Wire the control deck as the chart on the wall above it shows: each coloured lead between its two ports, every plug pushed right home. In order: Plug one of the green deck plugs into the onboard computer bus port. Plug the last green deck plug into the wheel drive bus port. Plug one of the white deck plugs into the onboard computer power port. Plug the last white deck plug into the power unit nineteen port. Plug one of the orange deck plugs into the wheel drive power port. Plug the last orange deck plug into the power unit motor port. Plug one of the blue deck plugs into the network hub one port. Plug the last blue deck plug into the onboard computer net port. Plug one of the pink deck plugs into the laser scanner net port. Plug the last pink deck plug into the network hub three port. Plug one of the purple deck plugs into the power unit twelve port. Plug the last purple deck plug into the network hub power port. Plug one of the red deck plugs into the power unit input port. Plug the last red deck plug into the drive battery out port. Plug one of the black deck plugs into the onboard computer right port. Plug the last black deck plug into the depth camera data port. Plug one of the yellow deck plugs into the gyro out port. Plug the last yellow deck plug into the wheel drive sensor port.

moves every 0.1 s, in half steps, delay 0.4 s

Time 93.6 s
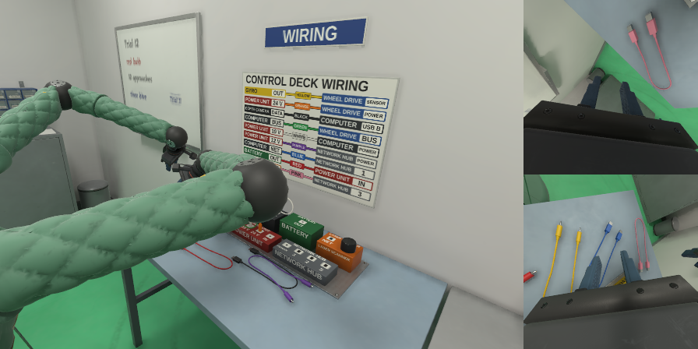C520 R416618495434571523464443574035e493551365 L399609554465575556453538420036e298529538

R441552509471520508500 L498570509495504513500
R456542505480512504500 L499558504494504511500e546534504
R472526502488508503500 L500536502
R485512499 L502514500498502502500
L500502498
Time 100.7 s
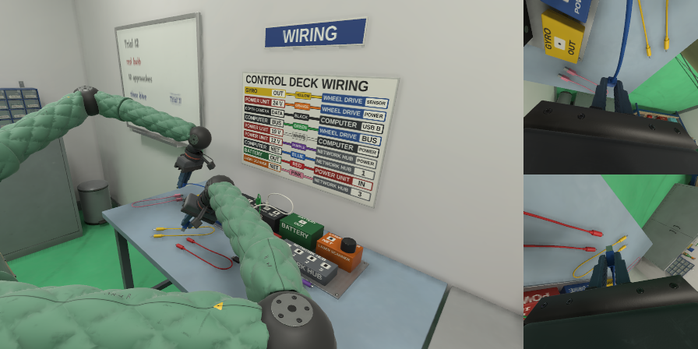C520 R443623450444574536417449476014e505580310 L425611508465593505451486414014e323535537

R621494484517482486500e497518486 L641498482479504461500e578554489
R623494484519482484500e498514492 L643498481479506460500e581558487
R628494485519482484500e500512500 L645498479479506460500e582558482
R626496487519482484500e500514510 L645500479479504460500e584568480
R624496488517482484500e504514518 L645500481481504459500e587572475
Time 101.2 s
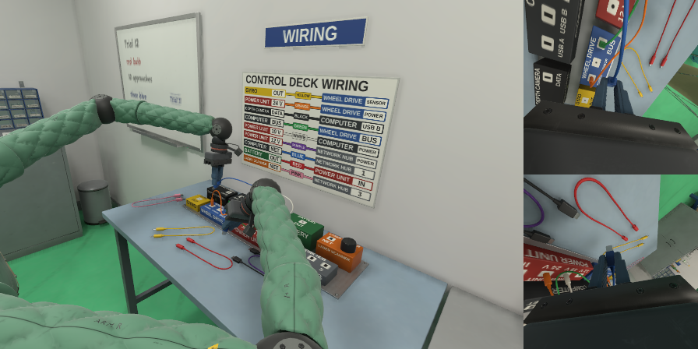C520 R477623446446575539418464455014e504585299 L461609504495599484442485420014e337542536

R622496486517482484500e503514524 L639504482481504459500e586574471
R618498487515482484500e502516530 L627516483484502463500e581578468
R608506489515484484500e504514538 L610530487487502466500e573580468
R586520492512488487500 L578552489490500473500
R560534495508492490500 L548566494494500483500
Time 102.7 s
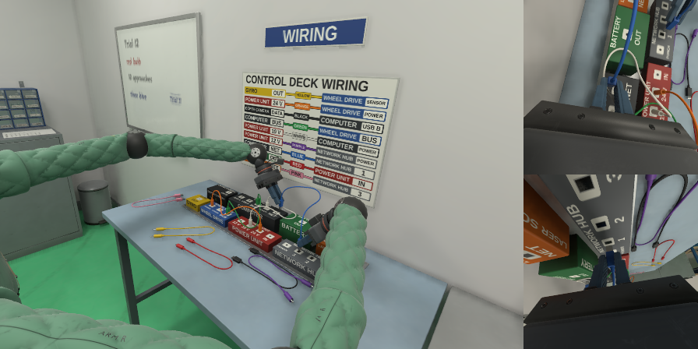C520 R534631439453576545431500428014e504592299 L522623495546578457431500427014e369575526

R495496503
L496498501
hold
hold
hold
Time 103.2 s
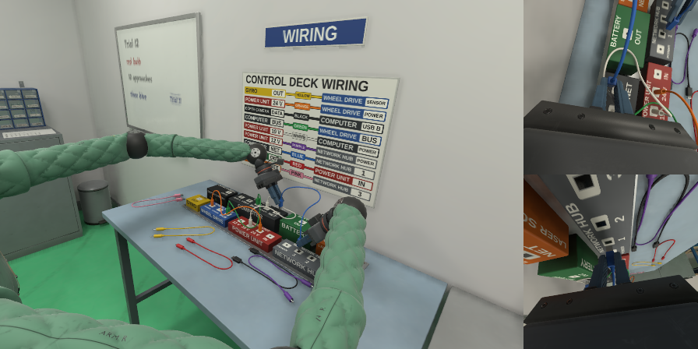C520 R534631439453576545431500428014e504592300 L522623496546578457431500427014e369575526

R498500500500498498500 L491498496
R498502498 L486498493e509506496
R498500498500498498500 L484498491
L485498489
L483504489498502500500
L486498491
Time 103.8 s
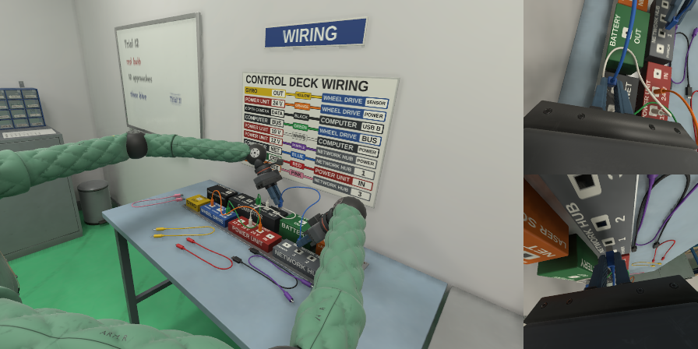C520 R534631439453576545432500427014e504592300 L521624495546578457431500427014e368575527

R498500500 L490500494
R496504501 L495504497
R498508500 L498508498
R498510500 L498512500
R498514500 L496514501
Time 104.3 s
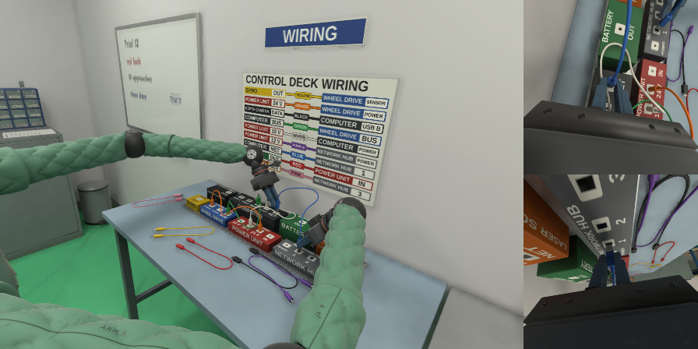C520 R534632439453576544432501427014e504591300 L518624493545578456431500428014e366575528

R498516500 L496516501
R498518500 L498518500e516516490
R498518500 L498520500
R498518500 L498518500
R498508500
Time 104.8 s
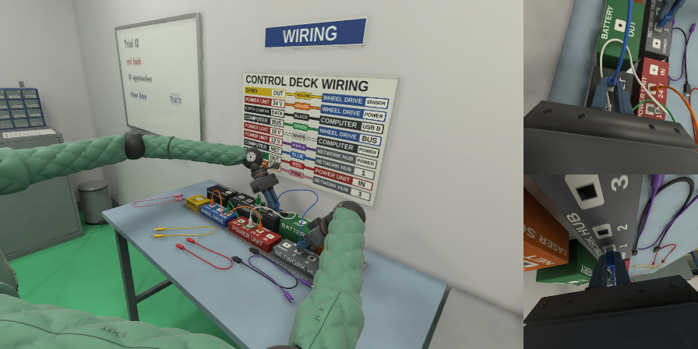C520 R534635439453576545432501427014e504592300 L518627492546577456431500428014e366577528

R498502500 L498502500
R498496500 L498496500
R498494500 L498494500
hold
hold
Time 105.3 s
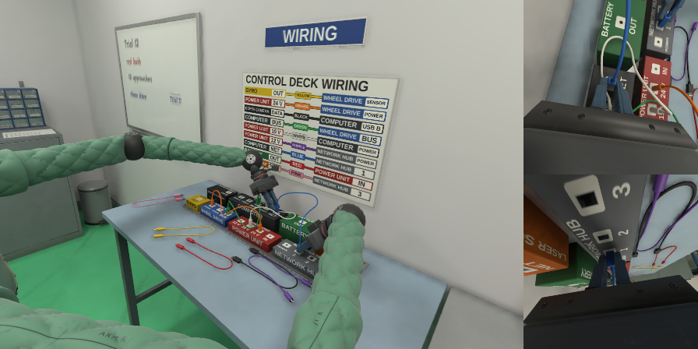C520 R534636439452576545432501427014e504595301 L517629492546577456431500428014e366578528

R498498500 L498498500
R498502500500500500515 L498502500500498500514
R498502500500500500514
R498498500 L496498501
R501484496 L493484504
R505462493502500498500e502488510 L488466509
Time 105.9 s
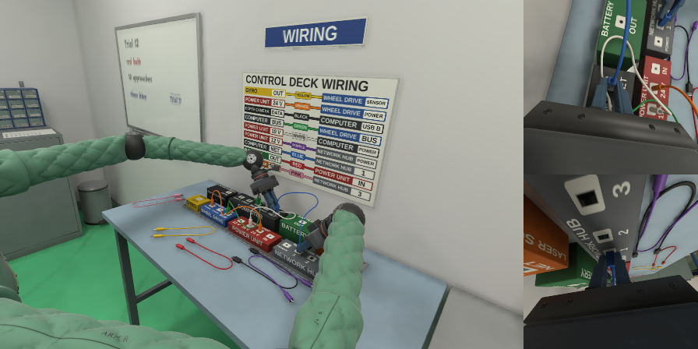C520 R534636439452576544432500426014e504594301 L518629492545578456431499428014e366577528

R503434493503498493500e504474511 L481440514502500498500e498480500
R494412501504496489500e505468513 L475420518e495472503
R477394515506492480500e504464518 L468406523505502497500e491468504
R460384531509490474507e505456525 L462404531509506496507e481460506
R445384547509486467500e506452536 L444422543519510494500
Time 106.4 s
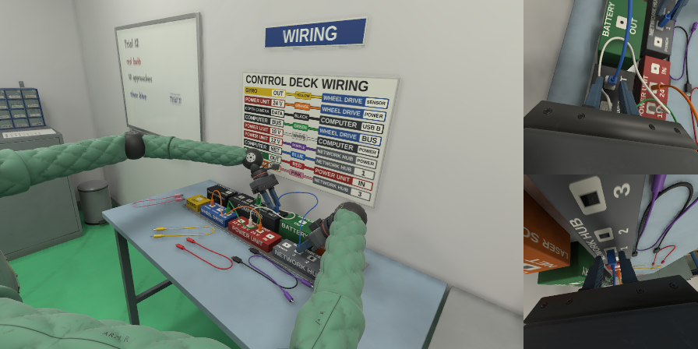C520 R535634438452576544432501426028e504593300 L517627493545578456431499427028e365576529

R436396555509484465500e506456546 L424446555529512492500
R424426565509484465500e503464553 L410472566537516490500
R412456576508482463500e505472560 L399482575541518489500e413488531
R401492583506482462500e503484571 L394494576543520491500e408492530
R396508588504482460500e503484579 L396488576543520491500e409482526
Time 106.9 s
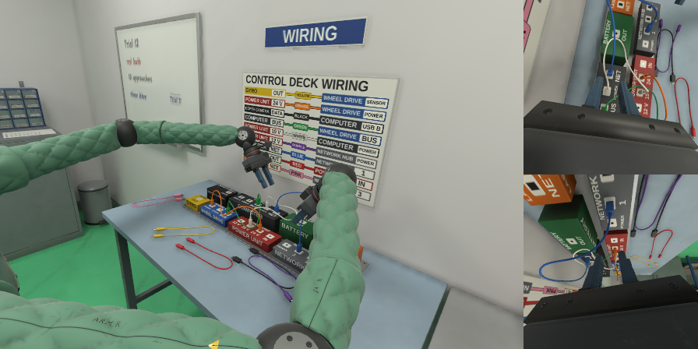C520 R528608444464581546440517422029e505581301 L508605501546580461429507430029e355563533

R392522589504480460500e499488590 L393494574544520495500e410492521
R391518591501480459500e495484601 L394490576544520497500e410494517
R391520591499480459500e491480612 L394490576547522498500e413494513
R390520589499480459500e484478618 L396490576545522501500e414492508
R391518591497480460500e478472625 L395490574546520504500
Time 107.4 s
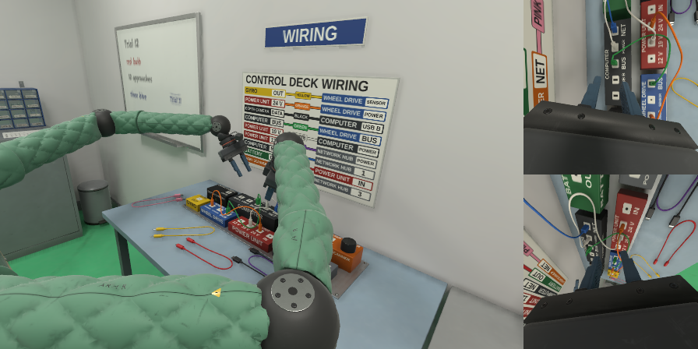C520 R506599464485587546462539416035e505572313 L483601519550585483421537451035e329557542

R390518589495480460500e469472633 L395490574544520505500
R394518586494480462500e460476639 L399488571544520507500
R392522587492480461500e450474646 L397490573545520509500
R396518586490482461500e438470648 L400488569543520511500
R390518589488480462500e425470653 L397490571544520513500
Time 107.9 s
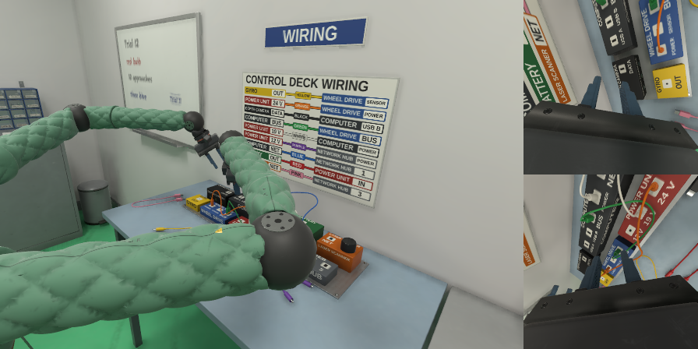C520 R478606488509589545495546411035e502565341 L456600540551586509415551485035e301553545

R392518587488482462500e414474650 L396490569544518515500
R394518586486482462500e401478648 L396490569543516517500
R395524584484484465500e395490641 L397488571543516519500
R404528578485486468500e393498629 L398490569541516520500
R420538564489490476500e404510607 L409496563534512517500
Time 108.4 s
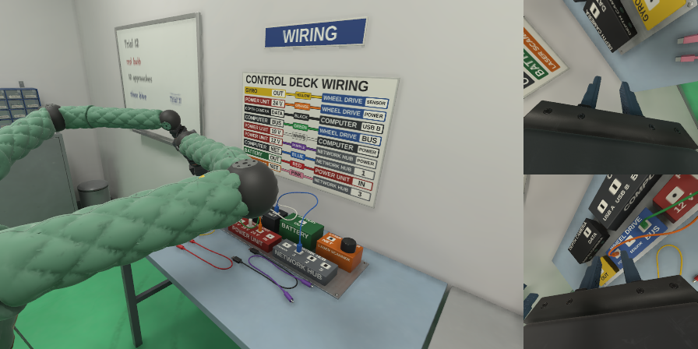C520 R450611512532585541525534409035e489555377 L429598560548581533412544521035e276555544

R430546554492492483500 L416500557528510515500
R440552546494494489500 L425506551521506512500
R442556545494494489500 L429510548519506510500
R446554542496496491500 L436512543514504507500
R447550538496496491500 L439510540512504508500
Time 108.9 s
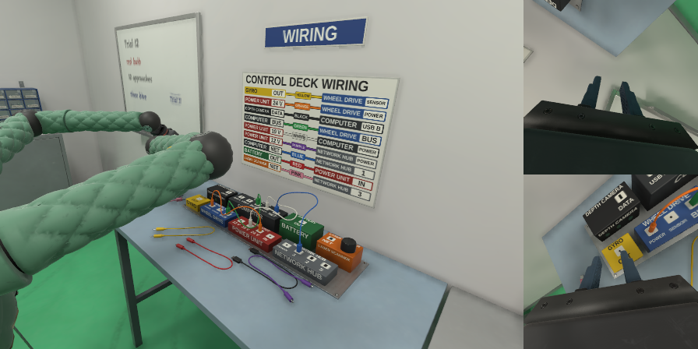C520 R425619534551578536544511411035e464550410 L403597579543572554412518545035e253561540

R461538529 L453506529510502506500
R473524518499498496500 L469502519
R489508506500498498500 L487500507502500502500
R496502499
L499496496
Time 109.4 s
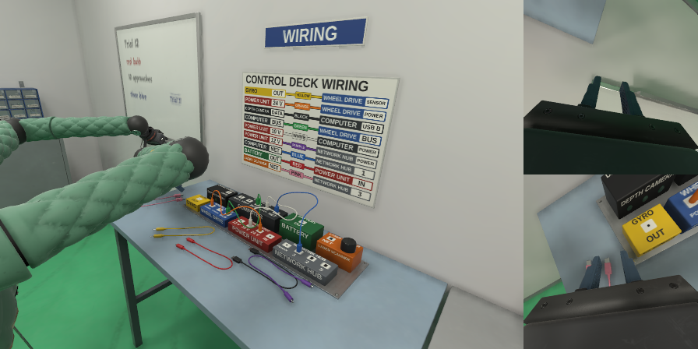C520 R410634547557575533549502413035e447558426 L385600592540567563414503551035e239569535

hold
hold
hold
R501496496 L501496496
R503496493 L503494493
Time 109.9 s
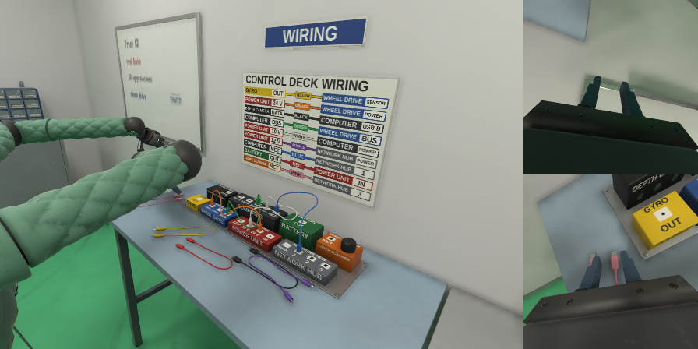C520 R407638549558574533550500413035e443561429 L381601595539566564414500552035e236570533

hold
hold
hold
R499504496503502495500e482506512
R499512496506504490500
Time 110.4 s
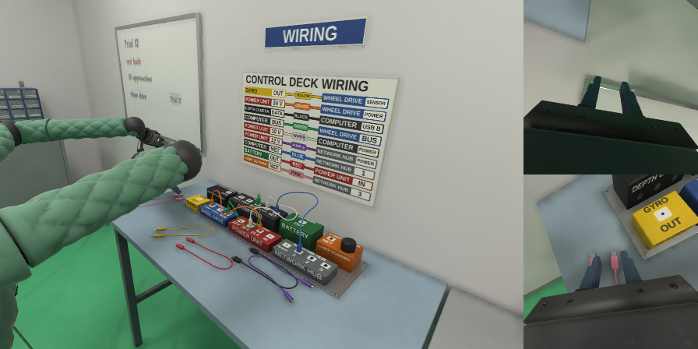C520 R407638549558574533550500413035e443561429 L381601595539566564414500551035e236570533

R499522496507504486500
R499528496507506486500
R499530496506504489500 L502496498
R500526498505502493500
R500518498
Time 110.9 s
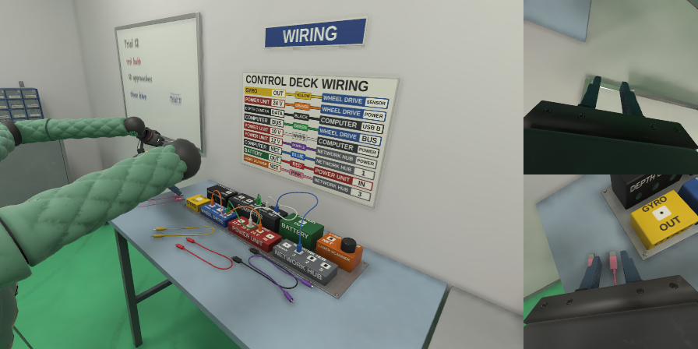C520 R407639549560572534549500413035e442560430 L381601595539566564414500551035e236570534

R499510496500500500465
R499502496500500500500 L499496496
hold
hold
hold
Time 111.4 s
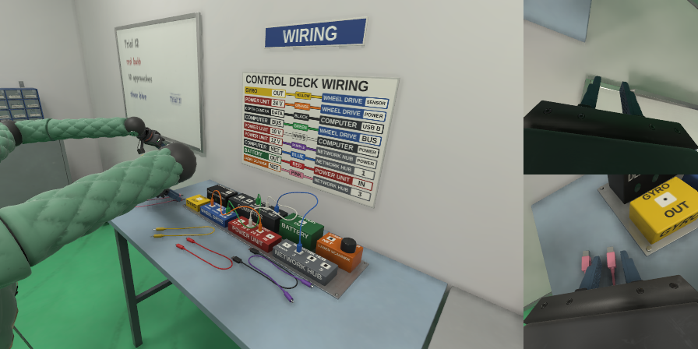C520 R407647549567565535546500411035e438564432 L381601595539566564414500551035e236570534

R499486496
R500472492503502503500 L501496494
R503462477510504516500 L508504480
R507462458519508531500 L516514462
R516470431527516549500e600520433 L531530434498500502500
R516480415530522563500 L542544409e538486516
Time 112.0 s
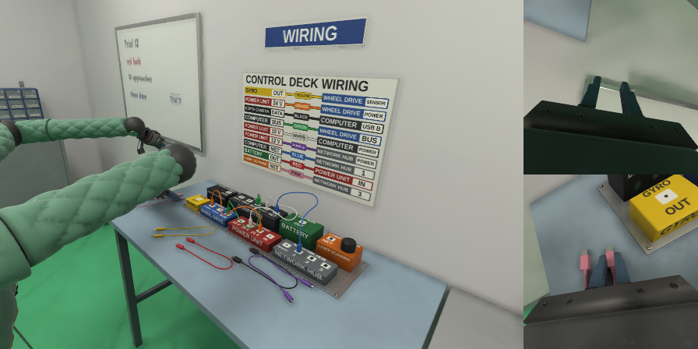C520 R407647549567565535547500411014e438564432 L381601595539566564414500551035e236570534

R518488404530526571500 L549556395497500503500e547486520
R516492402527528576500 L549560393497498503500
R514496403521530577500 L540566410
R512500403513532579500 L532572428
R513502407508532576500 L520574449498500500500
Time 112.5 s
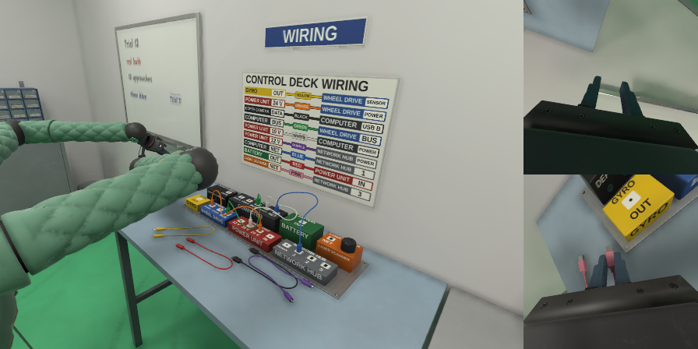C520 R409639536548577542532529410014e459564417 L387607583538567564414500551035e240569535

R510502414503528571500e558600387 L513570466e540506514
R508502433500522555500 L508554478498500500500
R504500454498514537500 L507534484
R501500477498508519500 L502514491
R500498490 L499504496
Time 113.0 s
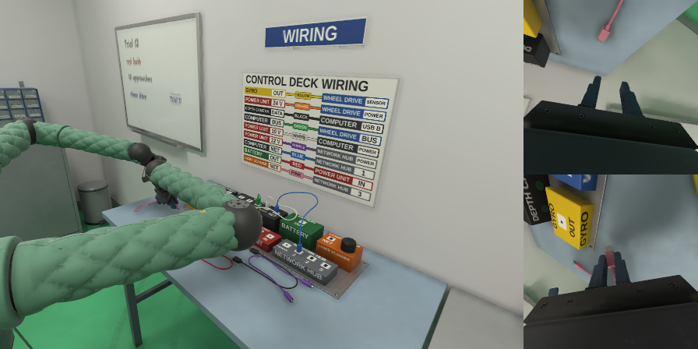C520 R412638512504587549479549415014e487588385 L396625562537568563414500550035e252569540

R497498497500500502500
hold
L502498498
L510502498498504500500
L518512500497508503500
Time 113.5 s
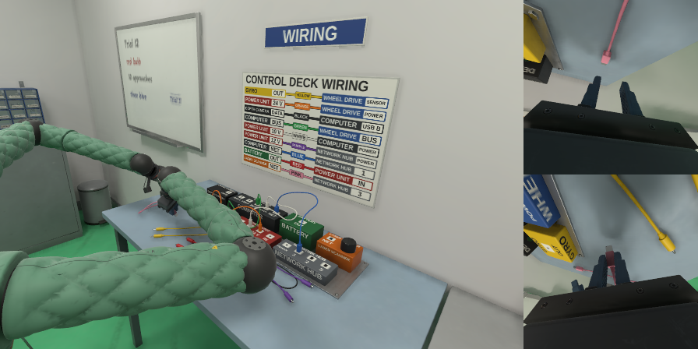C520 R414639502485586550456539419014e493599370 L398634558536569563414500550035e255570541

R500496498 L523526501495512503500
L523538501495512503500
L516542499
L507540496
L502528498500502500500
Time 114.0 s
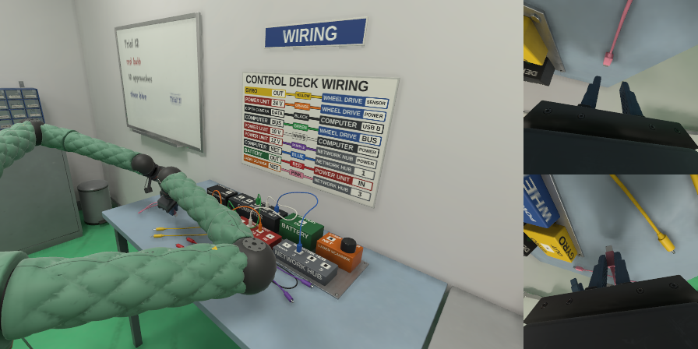C520 R414639502484585550456539419014e493600370 L399636559538570561415500553035e257570542

L500516498500502500465
hold
L499498496
hold
L499494496
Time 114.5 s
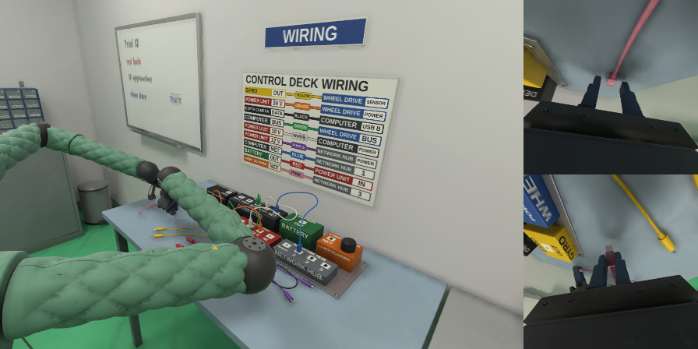C520 R414639502484585550456539419014e493599370 L403646559540572556418500558035e260572543

L503482495500498498500
R502494498 L508466490497498497500e515484503
R511482494500500502500 L525446474488496492500e526478505
R526462488499502504500 L546430457479492488500
R547436480499502506500 L567424439470488484500
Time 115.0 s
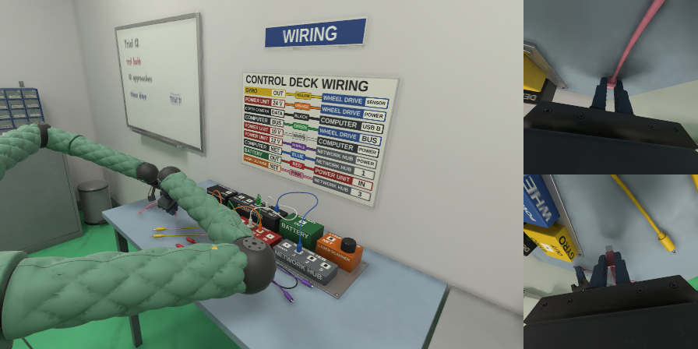C520 R414639502484585550456539419014e493599370 L403647559540572556418500558014e260572543

R566412475500504508500 L580420425463484479500
R576398471498504511500 L587424420460482478500e574470511
R582388470498504511500e521458455 L589424418458480478500
R580390471498504511500e517458457 L587426418457482483500
R582384470498504511500e514460460 L591426417458482485500
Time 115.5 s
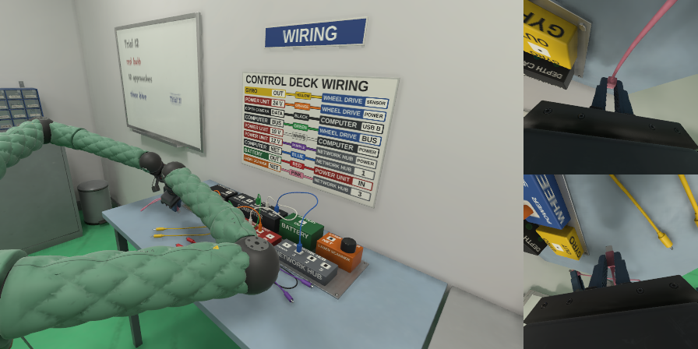C520 R419632500483585549454537419014e495596366 L412634551543576548416515552014e266567544

R583396468499504513500e512470461 L592444415460482486500
R591406468499504513500 L597460410461482488500
R601432464498504511500 L599480407463484492500
R614452459496504511500 L604488404466484493500e622502496
R621478455496504511500 L604496402468486493500e621508492
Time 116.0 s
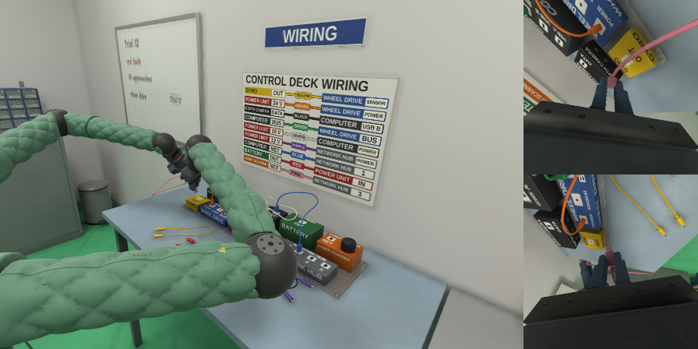C520 R439605493476584549448532421014e501585352 L434616530550582527414544526014e285559546

R627490454498504511500 L604494402468486493500e620510486
R631494453498504511500 L604498402466486495500e624514479
R629494454498504511500 L602494404467486497500
R629494454496504509500 L602496402467484499500
R631496453496506509500e502508479 L604496402467484499500e621528466
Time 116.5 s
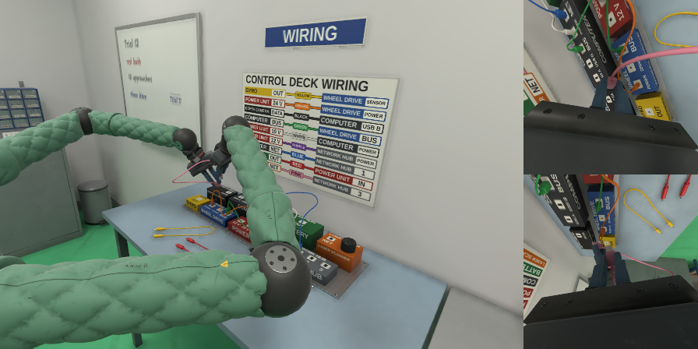C520 R467589483469582548442524422014e504582338 L461610507554584507416554496014e312557545

R627494454496506511500e501502487 L602496404467486499500e618526460
R629494454498504511500e500502498 L602494404467486499500e617532454
R629494454496504509500e500500510 L604494402467486501500e620536448
R628496456496504509500e498498521 L602496404468486503500e614536443
R628494456496504509500e497494531 L602494404466486503500e613544437
